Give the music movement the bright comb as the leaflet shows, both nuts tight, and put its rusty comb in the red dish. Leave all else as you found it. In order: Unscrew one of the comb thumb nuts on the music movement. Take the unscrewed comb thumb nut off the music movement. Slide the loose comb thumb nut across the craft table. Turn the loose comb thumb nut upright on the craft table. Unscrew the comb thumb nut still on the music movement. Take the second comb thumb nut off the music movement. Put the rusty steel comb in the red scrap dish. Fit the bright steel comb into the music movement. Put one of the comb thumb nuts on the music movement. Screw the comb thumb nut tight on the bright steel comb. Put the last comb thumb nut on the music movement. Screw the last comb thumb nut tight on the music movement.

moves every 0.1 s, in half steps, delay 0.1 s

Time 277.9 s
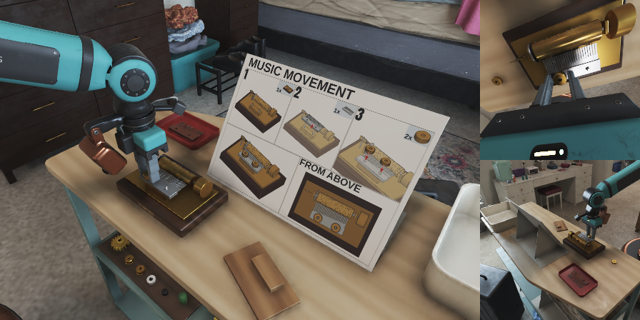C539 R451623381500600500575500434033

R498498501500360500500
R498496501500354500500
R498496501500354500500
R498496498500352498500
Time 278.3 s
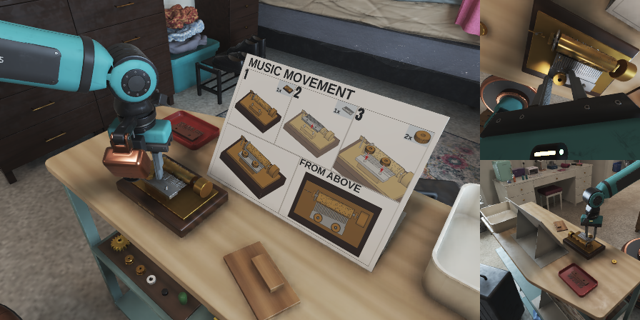C539 R451623381500600500599500513033

R498498498500352498500
R498498499501352498500
R498498499500354500500
R497498500500354500500
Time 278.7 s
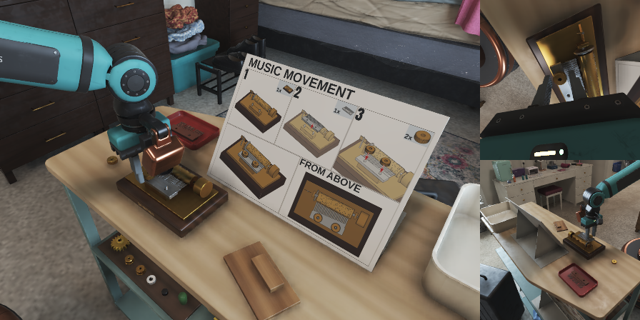C539 R451623381500600500568500574033

R497498500500354500500
R497498499502354499500
R500498500502354500500
R500498500502352500500
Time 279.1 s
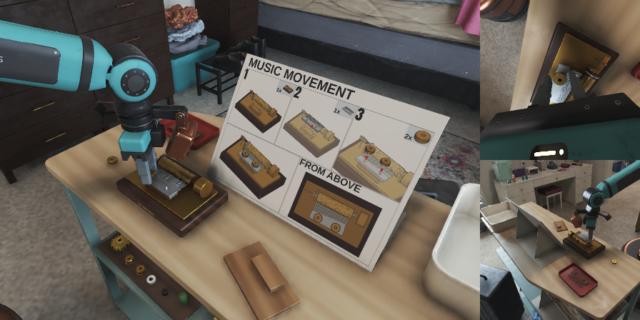C539 R451623381500600500485500599033

R500498500500352500500
R498496499500352500500
R498496499500354500500
R499496499501354499500
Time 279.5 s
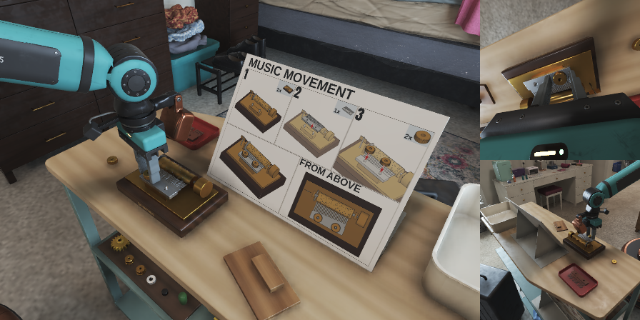C539 R451623381500600500425500566033

R499498498502354499500
R497498499500352500500
R498498498500352500500
R498498500500352500500
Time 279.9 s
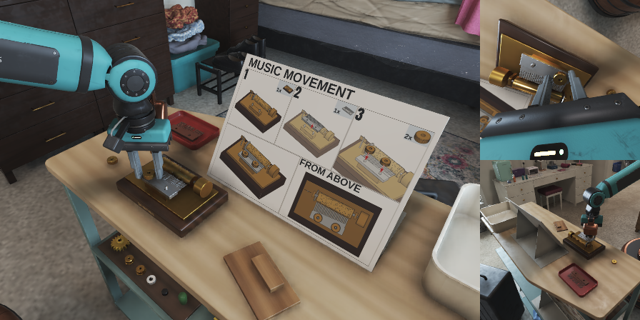C539 R451623381500600500402500482033

R498498500500354500500
R498498499500354500500
R498498499500362500500
R499498499500398500500
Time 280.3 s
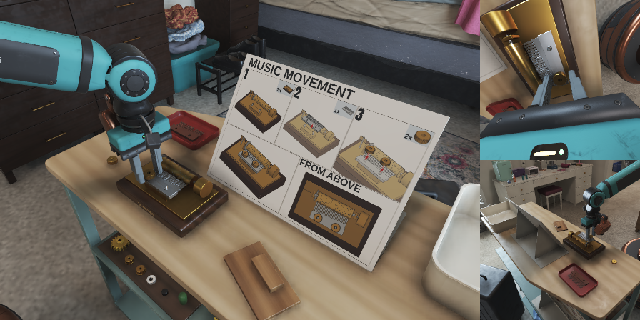C539 R451623381500600500436500423033

R500498500500440500500
hold
hold
hold
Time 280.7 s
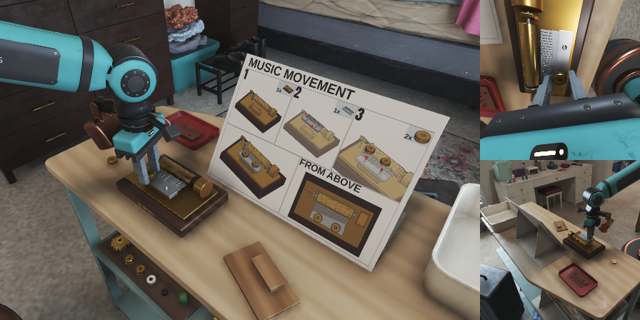C539 R451624381500600500467500406033

R497496499500500500467
hold
hold
hold
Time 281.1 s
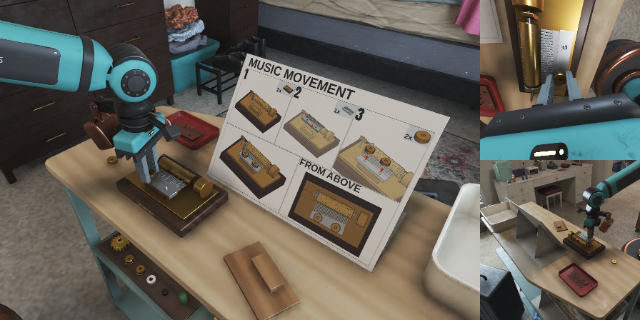C539 R451623381500600500467500406023

R497498499500508500500
R497498499500542500500
R497498499500582500500
R497498499500612500500
R497498499500628500500
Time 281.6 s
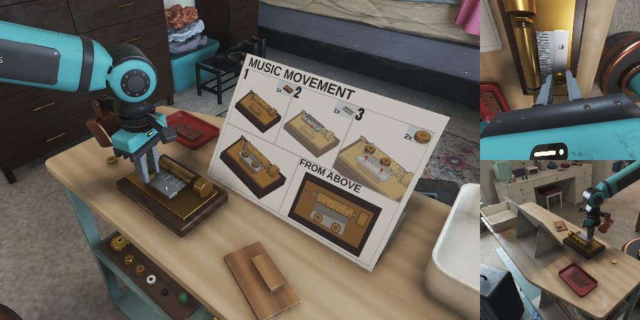C539 R451623381500600500445500417023

R497498500500632500500
R497498500500636500500
R497498501500636500500
R498498499500636500500
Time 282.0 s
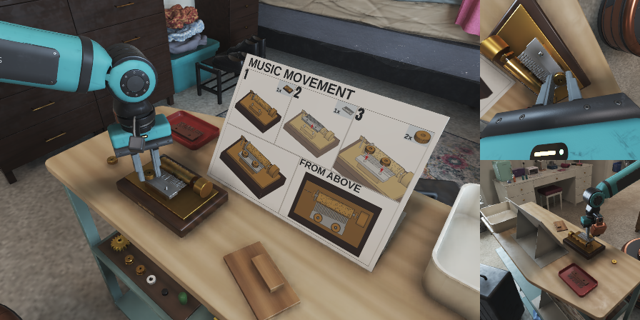C539 R451623381500600500406500465023

R500498500500636500500
R500498500500636500500
R500498500500636500500
R500498500500636500500
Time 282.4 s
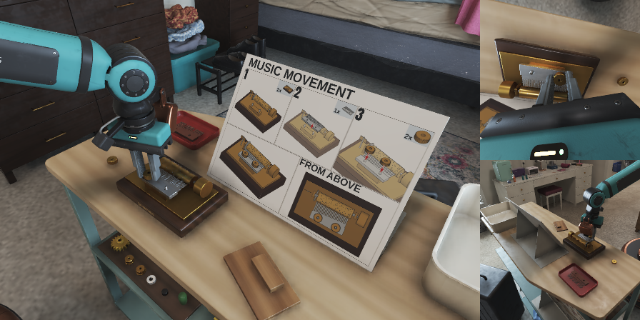C539 R451624381500600500407500537023

R500498500500636500500
R500498500500634500500
R500498500500630500500
R500498500500624500500
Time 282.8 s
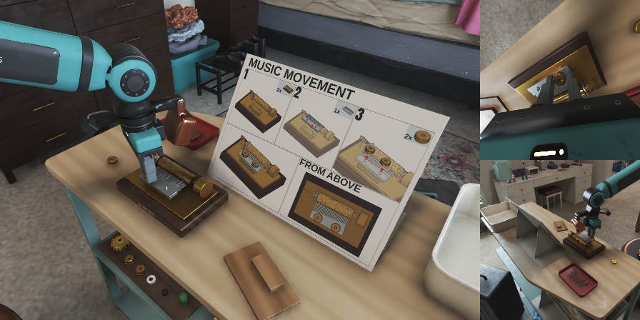C539 R451624381500600500464500593023

R500498500500614500500
R500498500500606500500
R500496500500596500500
R500496500500584500500
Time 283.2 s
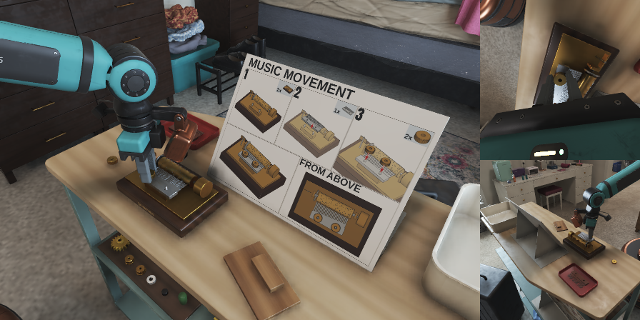C539 R451624381500600500519500598023

R499496498500560500500
hold
hold
hold
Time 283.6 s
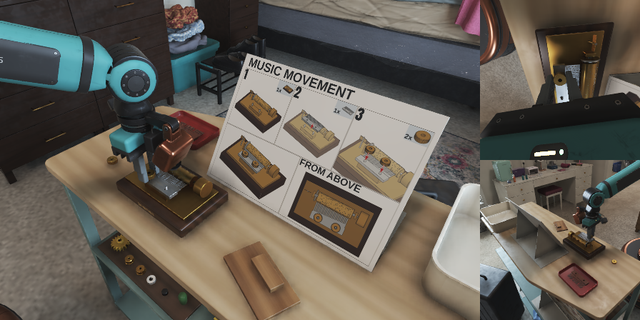C539 R451624381500600500553500585023

hold
hold
R502496499499512498500
R502496499499522498500
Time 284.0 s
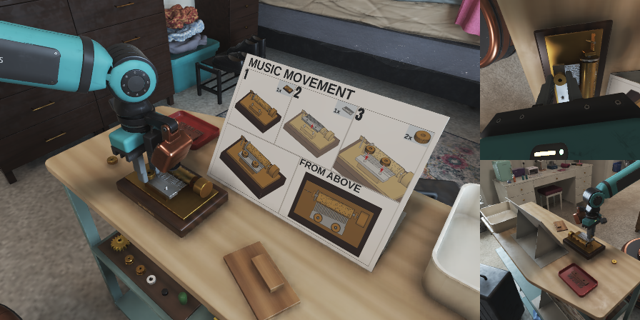C539 R451624381500600500555500583023

R502496499499522498500
hold
hold
hold
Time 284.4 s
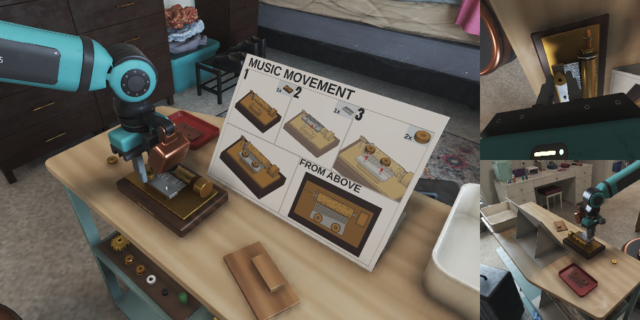C539 R451624381500600500563500578023

R499496498502502499500
hold
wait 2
R499496498500500500516
hold
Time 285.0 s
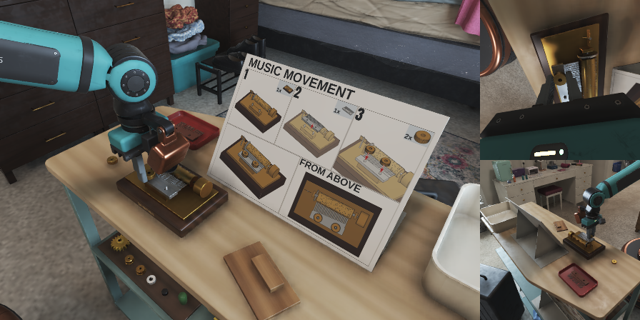C539 R451624381500600500564500577026

hold
R500498500
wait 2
R497482500
R496468501
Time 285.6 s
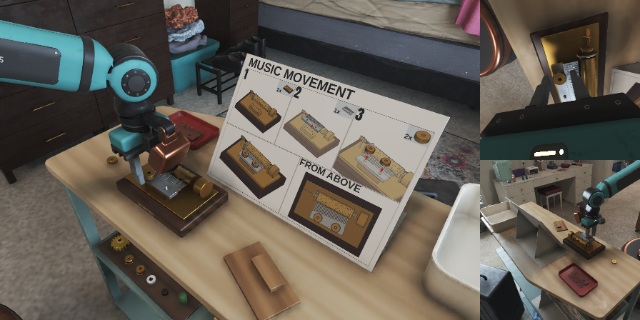C539 R451623381500600500564500577039

R483456514502490499500
R466458528500478500500
R451470545500466500500
R440484556500458500500
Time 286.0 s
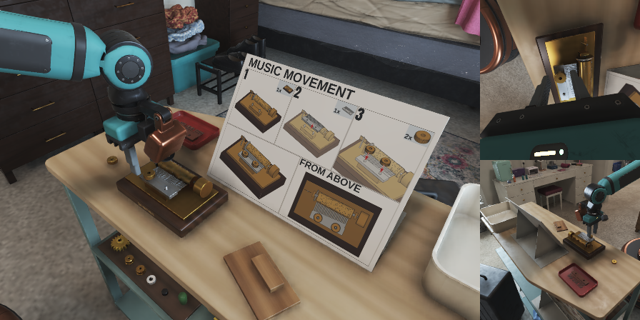C539 R448617384500600500557500582039

R433494561500454500500
R431500563500452500500
R431502563500452500500
R431502563500452500500
